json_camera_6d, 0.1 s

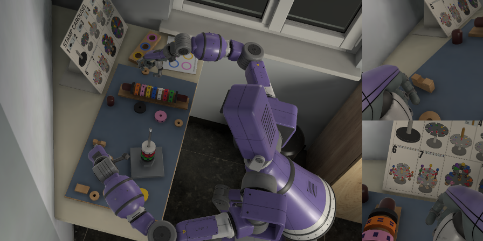R -142 -202 1834, -26 74 61, -88 -44 16, 27, tips 16 18 106, 16 76 108, 6 44 74, -10 40 66. L -287 151 1654, 14 32 94, 67 67 -32, 27, tips 16 -18 107, 16 -75 108, 6 -44 74, -10 -40 66. Base. Camera 1539, 12 -53 -84
{"right": {"position": [-0.142, -0.202, 1.834], "rotation": [-0.393, 0.499, -0.773, -0.881, -0.444, 0.161], "gripper": 0.027, "thumb": [0.016, 0.018, 0.106], "index": [0.016, 0.076, 0.108], "middle": [0.006, 0.044, 0.074], "ring": [-0.010, 0.040, 0.066]}, "left": {"position": [-0.287, 0.151, 1.654], "rotation": [0.730, -0.672, 0.119, 0.669, 0.669, -0.323], "gripper": 0.027, "thumb": [0.016, -0.018, 0.107], "index": [0.016, -0.075, 0.108], "middle": [0.006, -0.044, 0.074], "ring": [-0.010, -0.040, 0.066]}, "base": [0.000, 0.000, 0.000]}

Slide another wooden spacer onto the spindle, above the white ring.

{"right": {"position": [-0.147, -0.234, 1.877], "rotation": [-0.435, 0.476, -0.764, -0.856, -0.481, 0.188], "gripper": 0.027, "thumb": [0.017, 0.018, 0.107], "index": [0.016, 0.076, 0.108], "middle": [0.006, 0.044, 0.074], "ring": [-0.010, 0.040, 0.067]}, "left": {"position": [-0.287, 0.151, 1.654], "rotation": [0.731, -0.672, 0.119, 0.669, 0.670, -0.323], "gripper": 0.027, "thumb": [0.016, -0.018, 0.107], "index": [0.016, -0.075, 0.108], "middle": [0.006, -0.044, 0.074], "ring": [-0.010, -0.040, 0.065]}, "base": [0.000, 0.000, 0.000]}
